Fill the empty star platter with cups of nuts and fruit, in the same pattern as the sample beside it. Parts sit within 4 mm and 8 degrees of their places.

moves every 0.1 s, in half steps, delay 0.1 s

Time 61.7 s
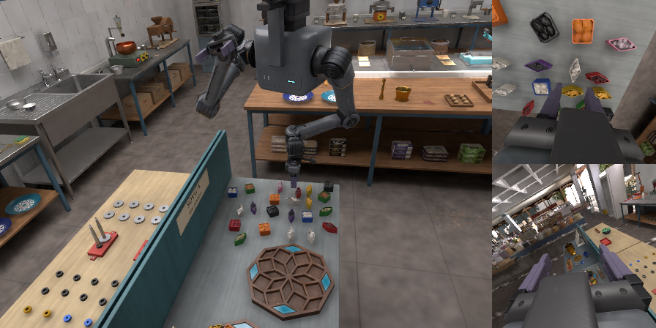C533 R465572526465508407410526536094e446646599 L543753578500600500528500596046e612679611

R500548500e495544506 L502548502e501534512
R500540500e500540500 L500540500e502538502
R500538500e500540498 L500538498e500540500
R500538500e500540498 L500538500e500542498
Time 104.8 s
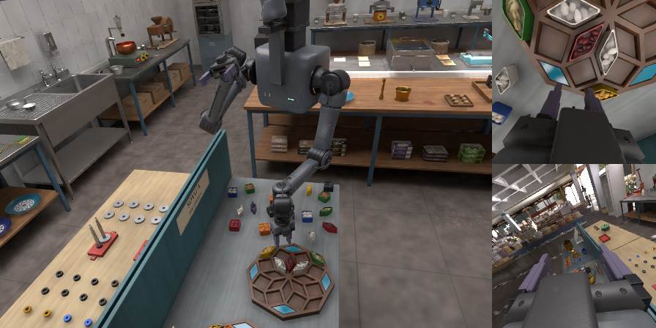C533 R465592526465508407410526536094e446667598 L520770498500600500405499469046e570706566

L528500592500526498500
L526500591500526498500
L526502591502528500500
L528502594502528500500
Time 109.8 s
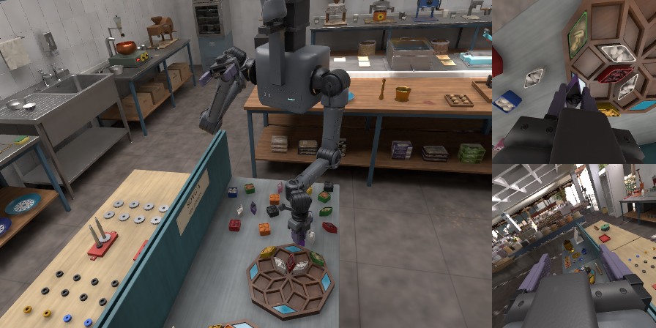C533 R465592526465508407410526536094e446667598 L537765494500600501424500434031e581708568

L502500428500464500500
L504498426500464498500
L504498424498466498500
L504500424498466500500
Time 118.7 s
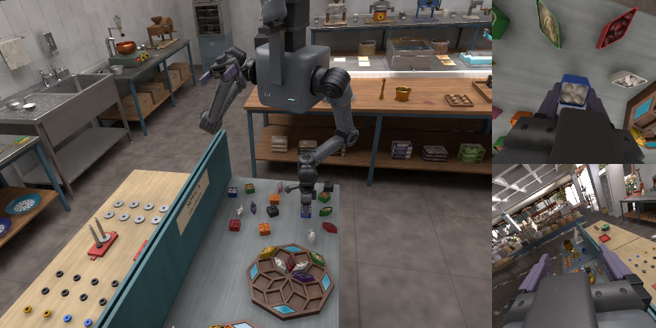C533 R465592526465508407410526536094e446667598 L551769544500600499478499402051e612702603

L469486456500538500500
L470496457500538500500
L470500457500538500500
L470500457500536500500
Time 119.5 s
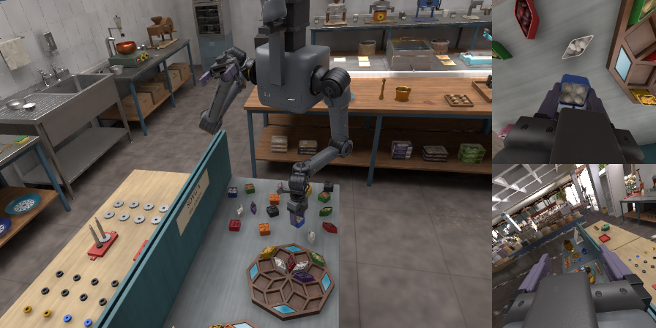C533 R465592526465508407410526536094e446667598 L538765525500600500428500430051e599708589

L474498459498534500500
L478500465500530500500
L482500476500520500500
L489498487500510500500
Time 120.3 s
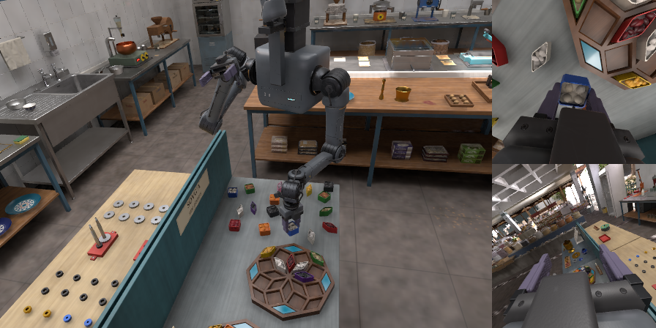C533 R465592526465508407410526536094e446667598 L531765514500600500410500456051e590709581

B502498503
B506494509
B510490517
B515485525
B520480532
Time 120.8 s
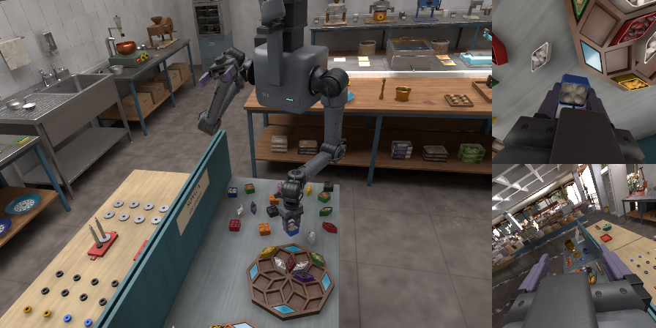C533 R464592524467508406410526534094e443667595 L531765513500600500412500453051e588709582

B525476539
L498498498500502500500 B529472546
B533469553
L500500500 B537466559
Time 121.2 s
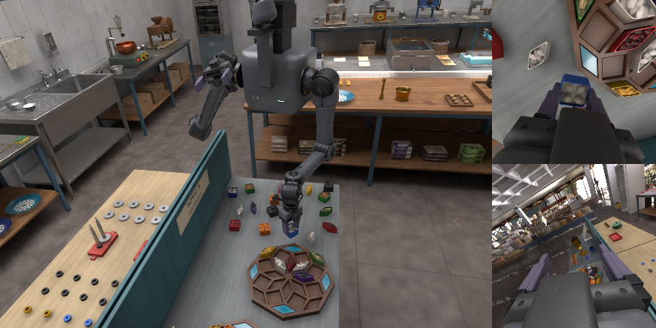C533 R463592513479508403406526523094e433667581 L530765510500600500417500444051e578709585

B540463564
B543460568
B546458572
B549456576
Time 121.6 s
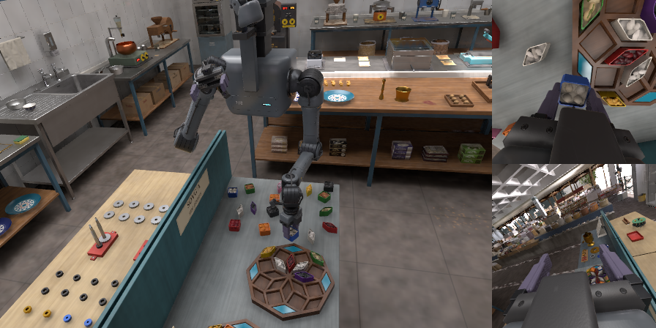C533 R463592497495508400404526507094e421667556 L529765506500600500428500431051e562709588

B550455578
B551454580
B552454581
B552454581
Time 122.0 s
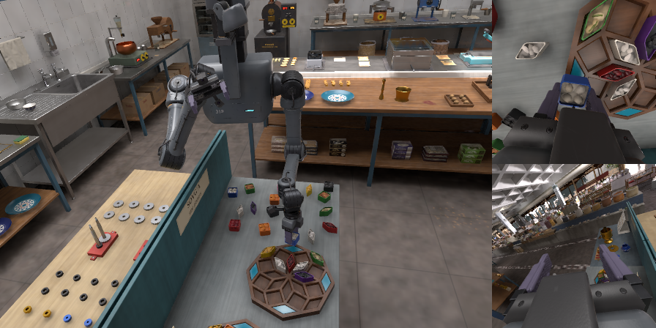C533 R468592473522508403405526481094e412667522 L530765499500600500449500414051e541709587

B551454580
B550455578
B549456576
B547457573
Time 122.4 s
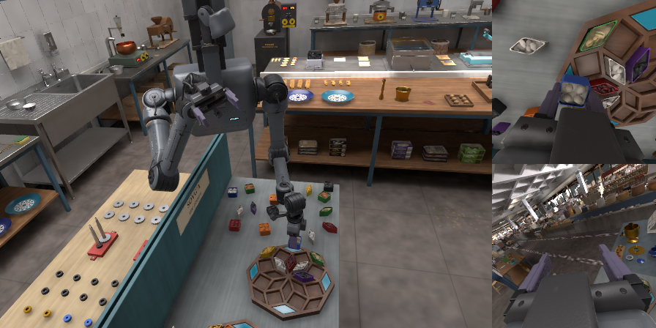C533 R478592452546508411413526458094e412667486 L532765493500600500472500404051e521709581

B544459570
B541462566
B538465560
B535468555
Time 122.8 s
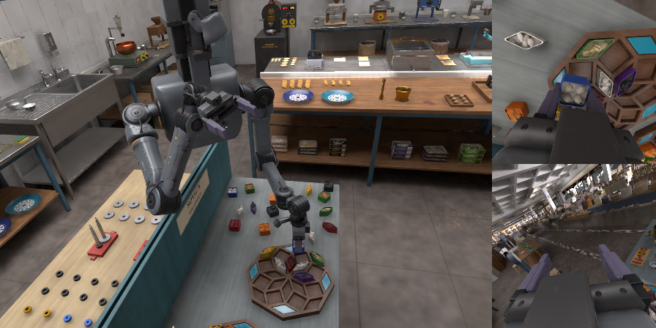C533 R492592436564508423425526440094e420667455 L535765488500600500494500400051e506709572

B531471549
B526475542
B521479534
B516484527
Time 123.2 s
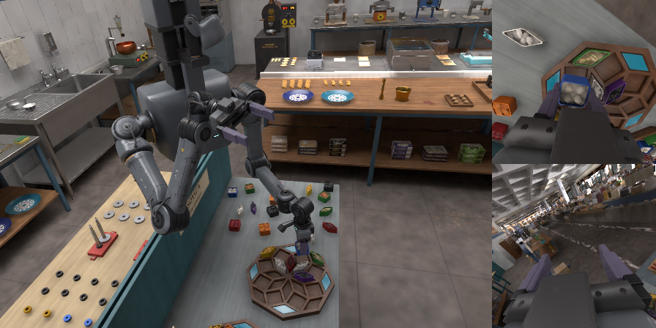C533 R503592427575508434435526429094e429667435 L538765484500600500509500400051e496709563

B511489520
B505495512
hold
hold
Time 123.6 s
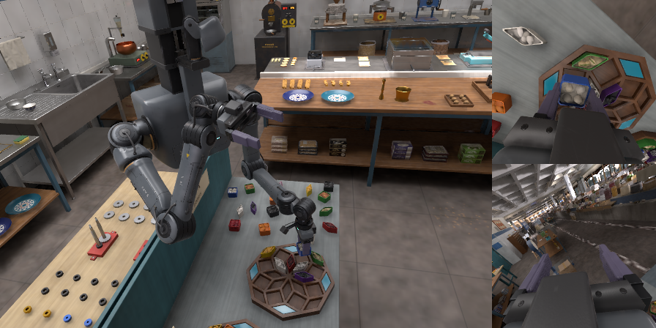C533 R509592424579508439440526425094e434667427 L540765484500600500515500401051e492709560

hold
hold
hold
hold
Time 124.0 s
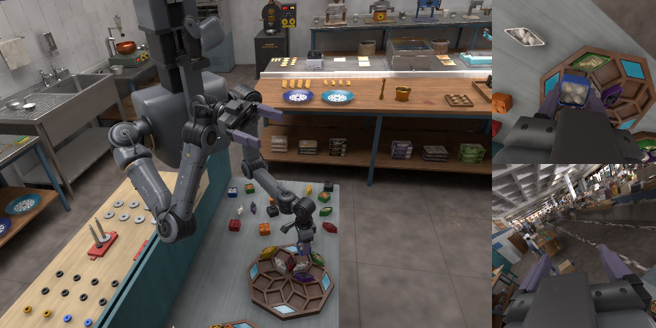C533 R509592425579508439440526425094e434667428 L540765484500600500515500401051e492709560

L492514497
L487528495500502500500
L488538497
L494540499
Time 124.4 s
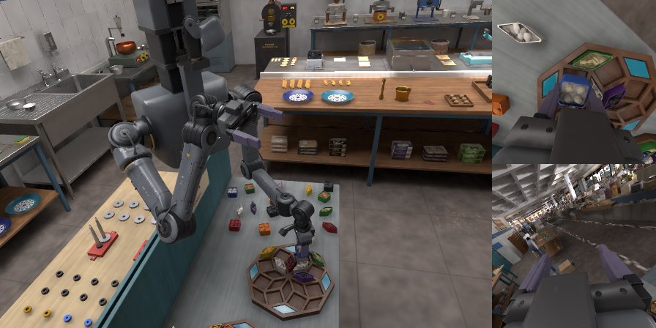C533 R509592425579508439440526425094e434667428 L538769484500600500515500401051e491709560

L498534500
L498526500
L500516500
L500510500500500500510
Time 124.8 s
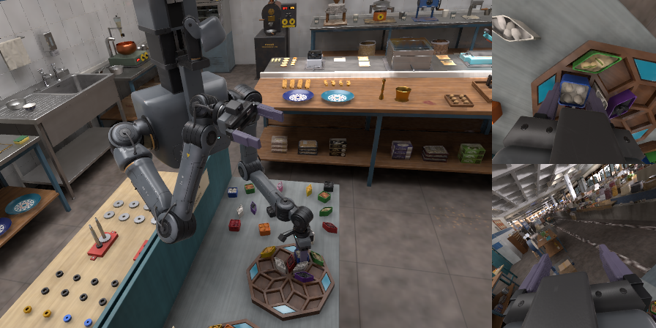C533 R509592425579508439440526425094e434667427 L538776484500600500515500401051e489709558

L498506500500500500505
hold
hold
hold
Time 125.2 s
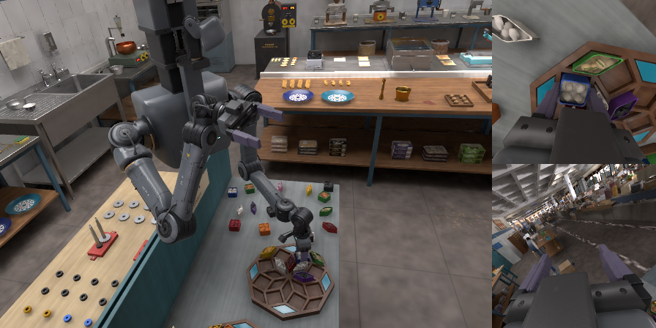C533 R509592425579508439440526425094e434667428 L538777484501600500515500401060e489709558

hold
hold
L500492500
L500484500
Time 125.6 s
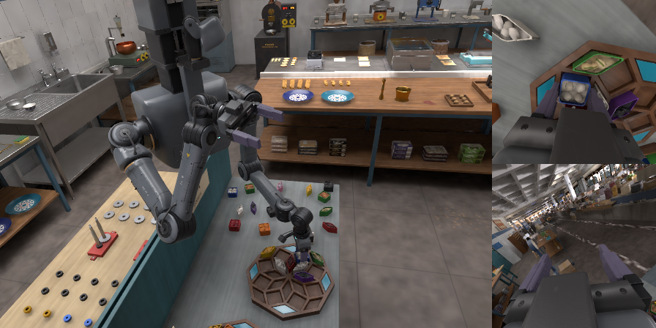C533 R509592425579508439440526425094e434667428 L538777484500600500515500401056e489709558

L500474500
L502468502500500500490
L509474509500498500500
L520486522500494500500
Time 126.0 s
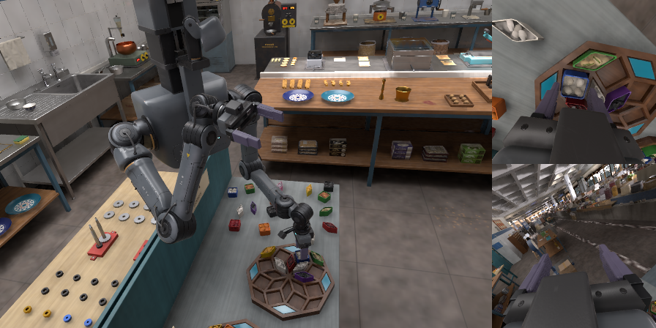C533 R509592425579508439440526425094e434667428 L538771484501600500515500401056e490709559

L538494542500486502500
L555498564500480500500
L564500579500478500500
L563500587502476500500
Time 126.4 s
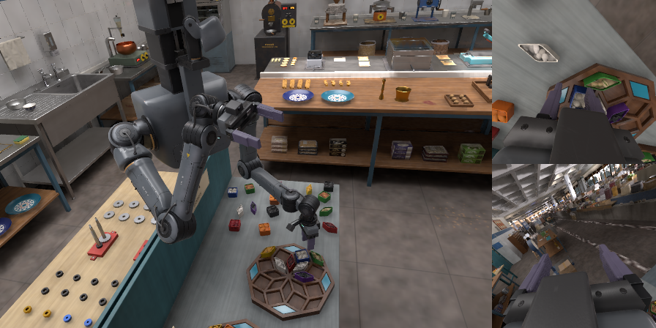C533 R509592425579508439440526425094e434667428 L548769495500600500526499404046e488709561

L559500591502474500500
L558500595500474498500
L552502598500476498500
L546500599502476500500
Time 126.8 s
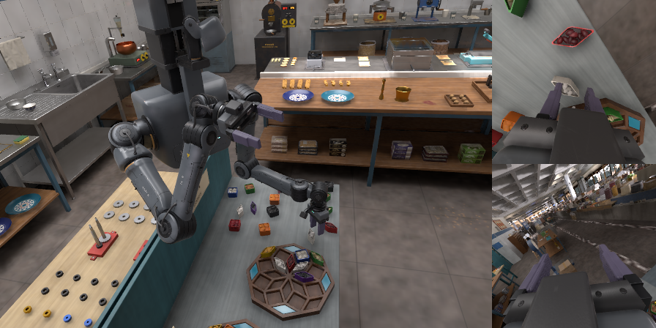C533 R509592425579508439440526425094e434667428 L561769516500600499545499410046e485709562

L539500603502474500500
L535500604500474500500
L527500607500474500500
L521500607500476498500
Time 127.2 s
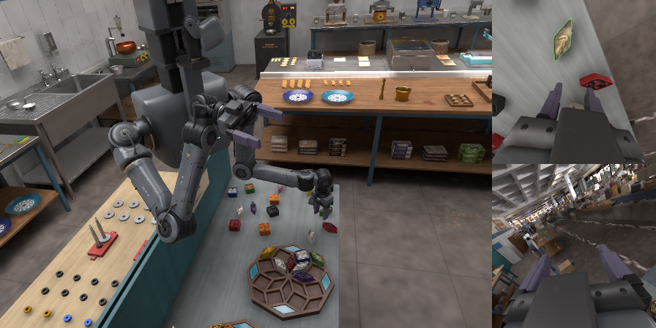C533 R509592425579508439440526425094e434667428 L569770536500600500559500419046e483709560

L514500608502476498500
L506500609502474500500
L502500611500474500500
L496500608500476500500
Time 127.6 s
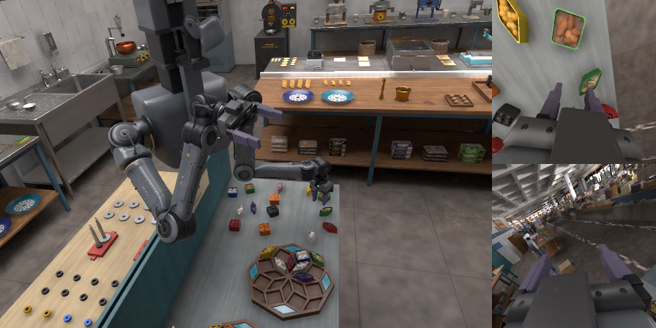C533 R509592425579508439440526425094e434667428 L572769563500600499576500434046e483709558

L488500607502476500500
L484500607502476500500
L481502601502476500500
L480506588502478500500
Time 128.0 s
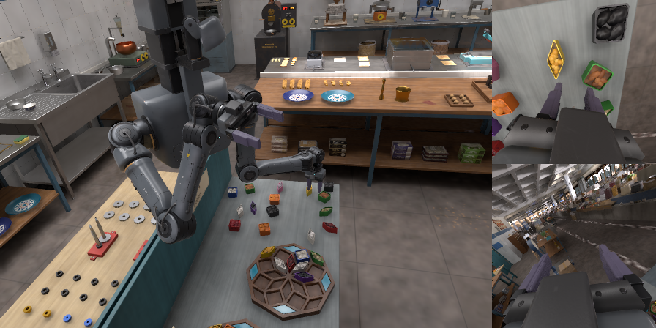C533 R509592425579508439440526425094e434667428 L569770587500600499587500450046e485709556

L485510563502486500500
L492512533500492500500
L497512512
L500508504
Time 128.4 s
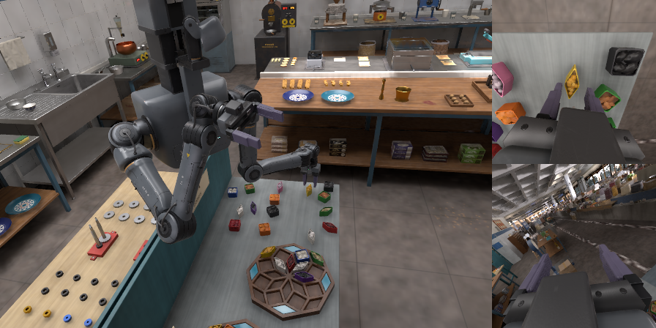C533 R509592425579508439440526425094e434667428 L566772599500600499591500459046e489709555

hold
hold
hold
L496514500
L494526501500498500500
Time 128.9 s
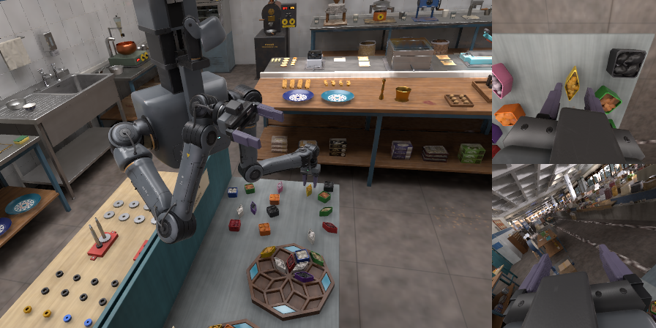C533 R509592425579508439440526425094e434667428 L566772599500600500591500459046e489709555

L496532500
L498530500
L500522500
L500512500
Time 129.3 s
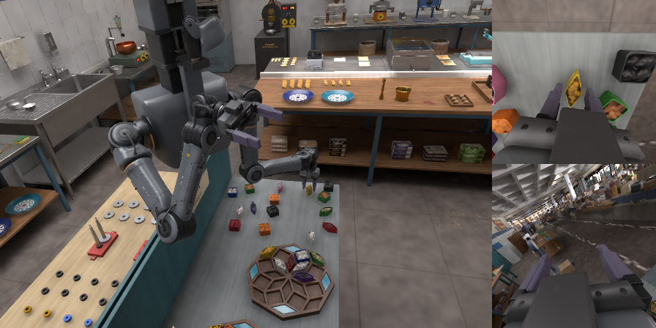C533 R509592425579508439440526425094e434667428 L566779600500600500591500459046e491709553

hold
hold
L500500500502500500481
hold
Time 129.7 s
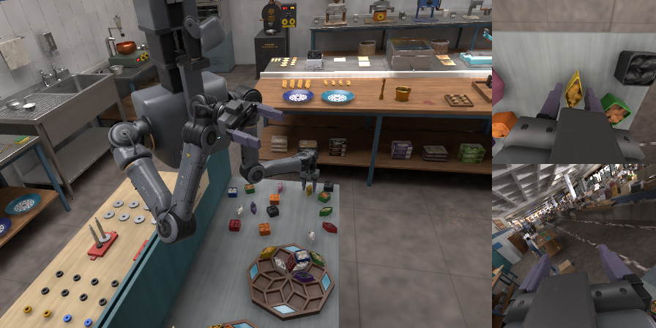C533 R509592425579508439440526425094e434667428 L566780600500600500591500459046e491709553

hold
hold
hold
hold
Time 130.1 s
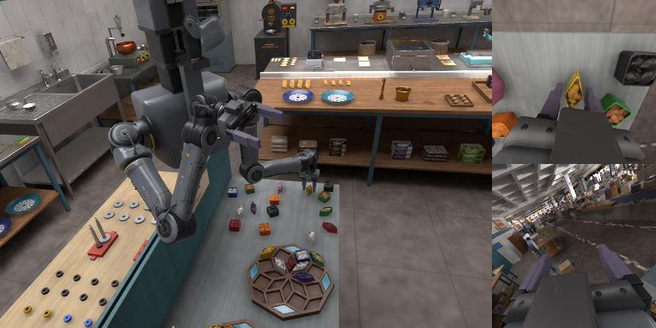C533 R509592425579508439440526425094e434667428 L566780600500600501591500459037e491709553

hold
hold
L500500500498500500495
L500492500
L500484496500500500500
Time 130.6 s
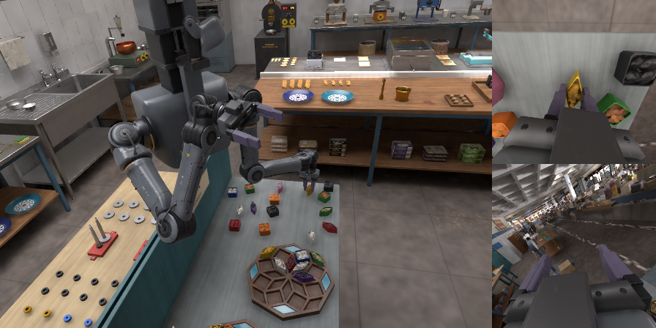C533 R509592425579508439440526425094e434667428 L565780600500600500591500459031e491709553

L502468486
L503454472500502500500
L508448447500506500500
L511448419500510500500
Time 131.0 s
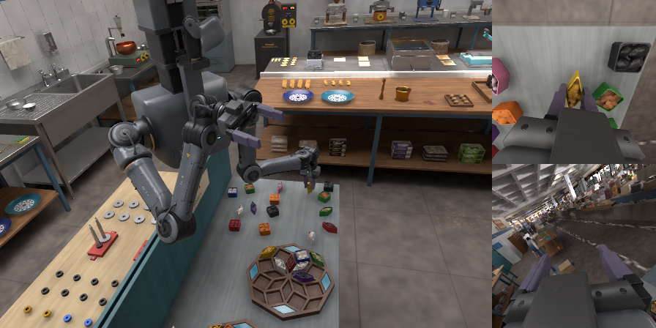C533 R509592425579508439440526425094e434667428 L566772595500600500591500458031e488709554

L509462398500510500500
L508478392498510500500
L506490390498512500500
L506498390500512500500
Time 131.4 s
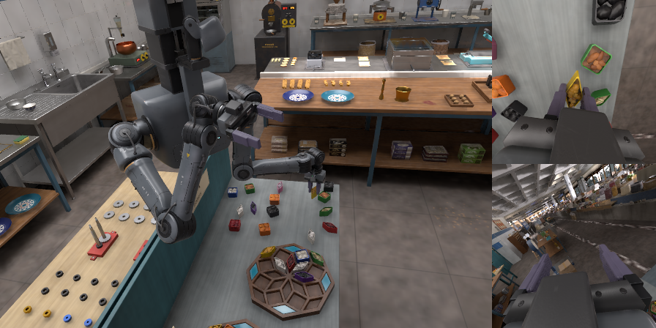C533 R509592425579508439440526425094e434667427 L568765576500600501588500452031e480709559

L504500390500510500500
L502500392498510500500
L500500389498512500500
L498500389498512500500
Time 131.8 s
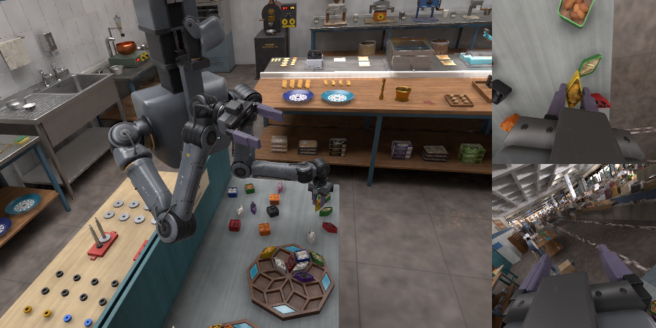C533 R509592425579508439440526425094e434667427 L568765548500600501583500444031e481708563

L495500393500512500500
L492500390500512500500
L490500390498510502500
L488500390498510502500
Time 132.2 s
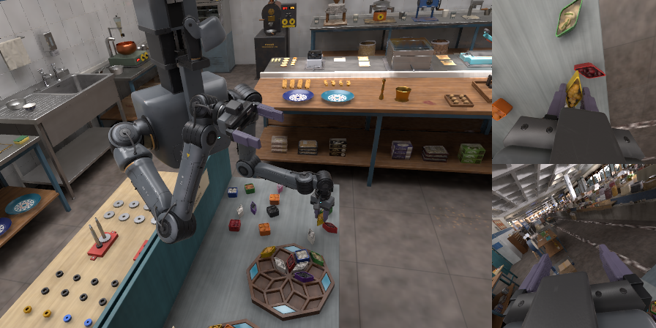C533 R509592425579508439440526425094e434667427 L567765523500600501577500437031e487709565

L486500392500512500500
L483498394500512500500
L481498393498510500500
L478500391498510500500
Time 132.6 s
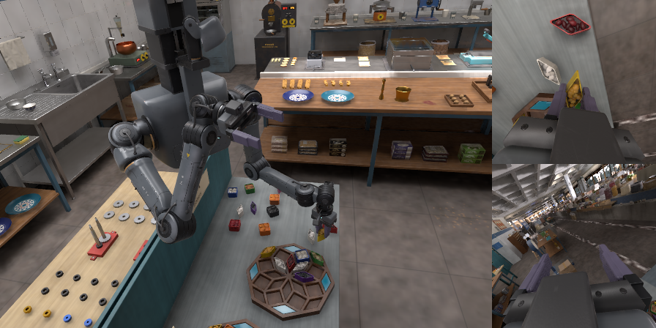C533 R509592425579508439439526425094e434667427 L563765499500600501572501430031e496709558

L475500393498512500500
L475500393498512500500
L471500392500512500500
L469498394500512500500
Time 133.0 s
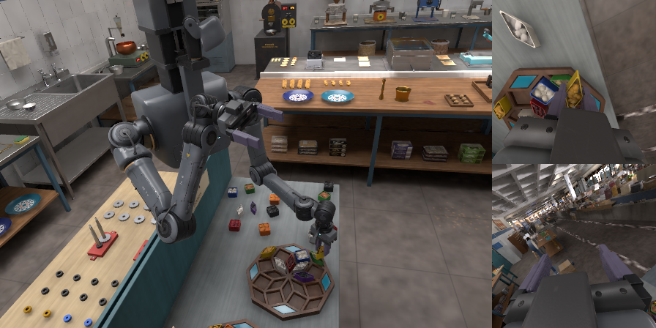C533 R509592425579508439439526425094e434667427 L557765475500600500565500424031e502708546

L467498396498510500500
L465500398498510500500
L463500397500512500500
L461498397500512500500
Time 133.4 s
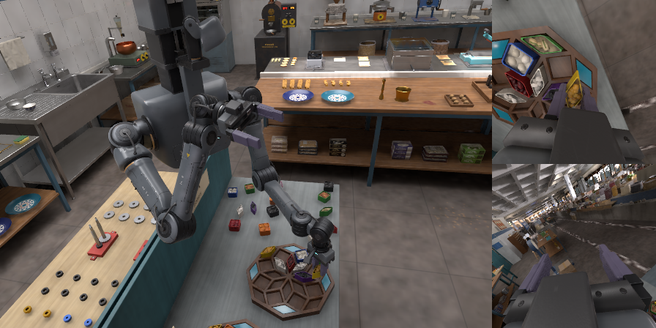C533 R509592425579508439439526425094e434667427 L551765455500600500559500420031e505704530

L462498405498510500500
L465502418498508500500
L474504443500506500500
L485504468500504500500
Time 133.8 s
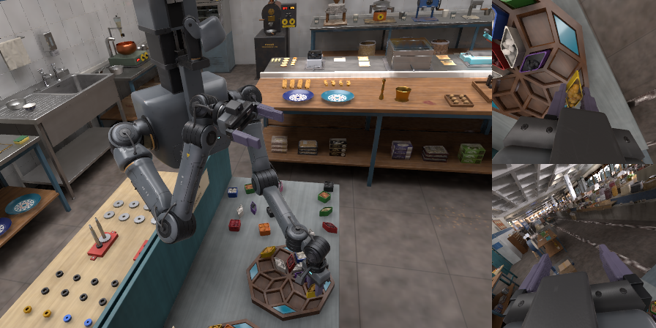C533 R509592425579508439439526425094e434667427 L542765432500600500552500415031e504696512

L495504487
hold
hold
hold
hold
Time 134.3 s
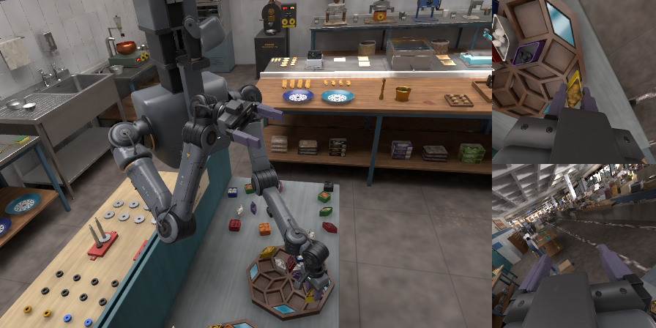C533 R509592425579508439440526425094e434667428 L540766430500600500552500414031e504693508

L500500502
hold
L500502502
hold
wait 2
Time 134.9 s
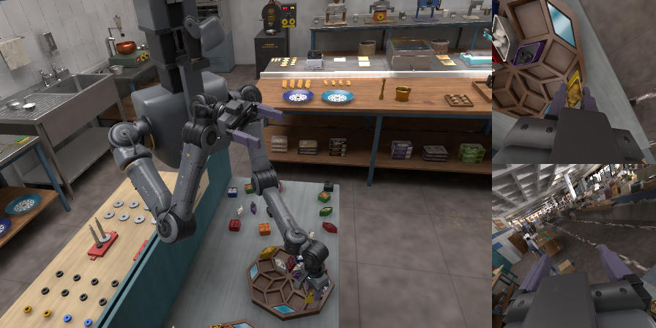C533 R509592425579508439440526425094e434667428 L540766430500600500552500414031e504693509

L502512500
L502526500
L500534500500500502500
L500538498
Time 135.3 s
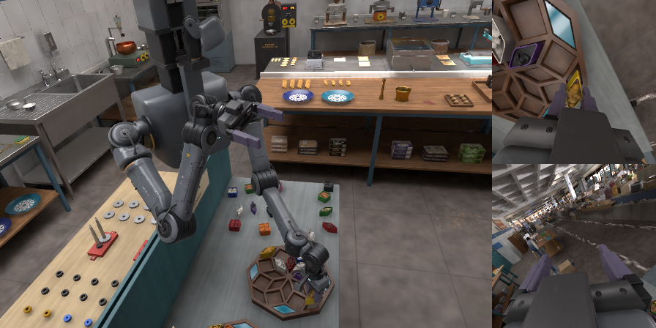C533 R509592425579508439440526425094e434667428 L541769430500600500552500414031e504693508

L502532498
L502524500
L500516500
L500510500500500500510
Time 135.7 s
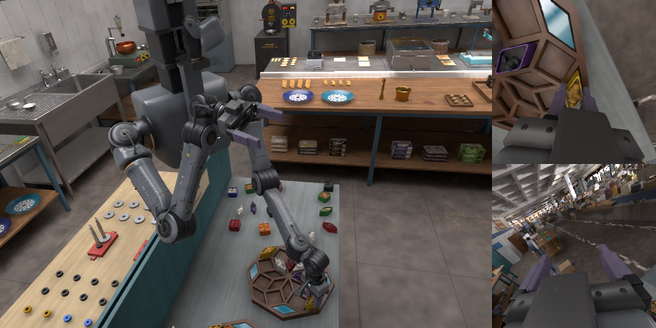C533 R509592425579508439440526425094e434667427 L541777430500600501552501414031e504690505

L500504500500500500505
hold
hold
hold
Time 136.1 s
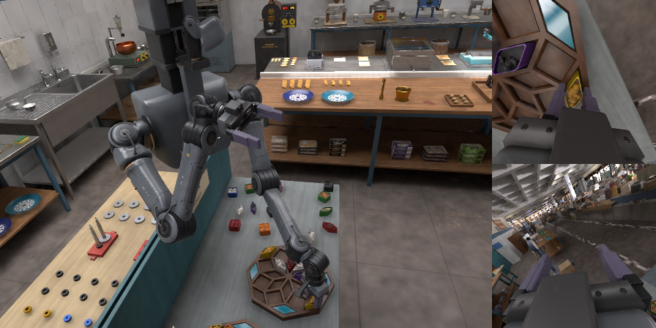C533 R509592425579508439440526425094e434667427 L541778430500600500552500414040e505690504

hold
L500498500
L500490500
L500482500
L500474500
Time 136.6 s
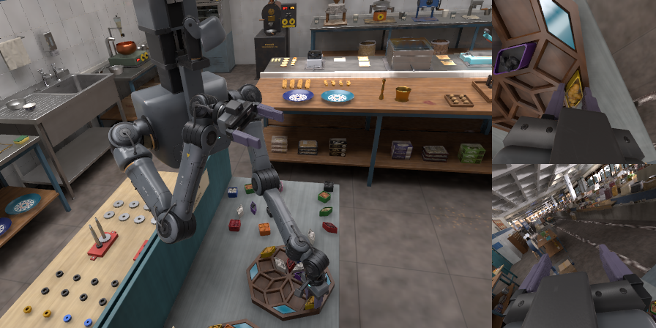C533 R509592425579508439440526425094e434667428 L541777430500600500552501414036e504690505

L500468502500500500510
L505474511500504500500
L511484525500510500500
L521492551500518500500
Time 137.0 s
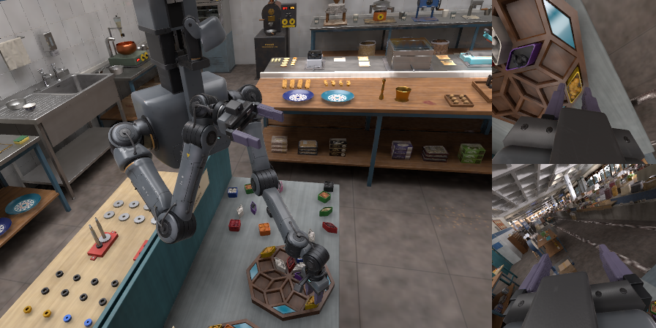C533 R509592425579508439440526425094e434667428 L541771431500600500551500414036e504693508

L528498571500526500500
L535502586500532500500
L536502592500534500500
L536500594500534500500
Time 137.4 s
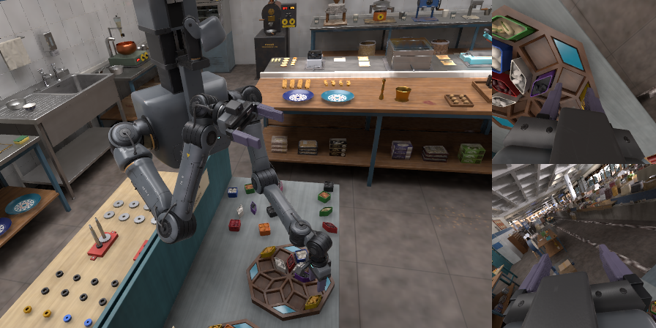C533 R509592425579508439440526425094e434667428 L546770443500600500537500407046e504701522

L536500594500534500500
L538500593500534500500
L538502593502534500500
L538502593502534500500
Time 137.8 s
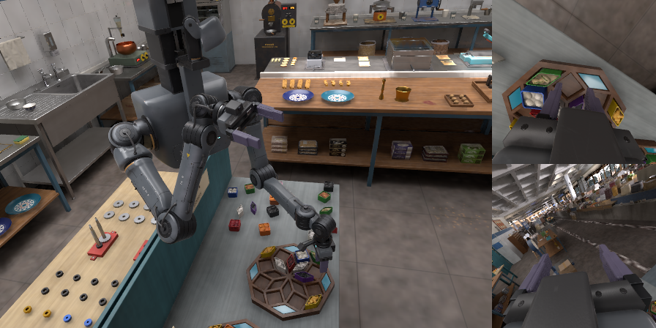C533 R509592425579508439440526425094e434667428 L555769466500600499507499400046e502707539

L536500592500534500500
L536500594500536500500
L536502594500536500500
L536502592500534500500
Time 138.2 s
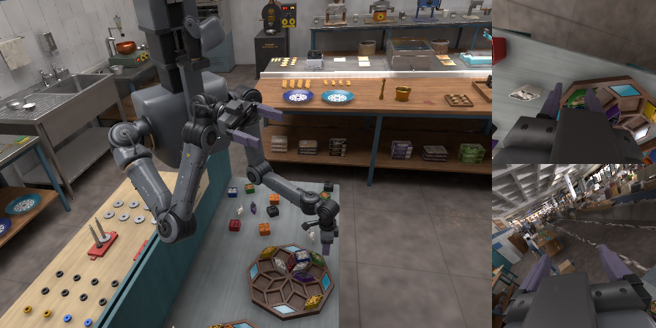C533 R509592425579508439440526425094e434667428 L564770487500600500480500402046e498709549

L536500592502534500500
L538500593502534500500
L538500593500534500500
L533502586500532500500
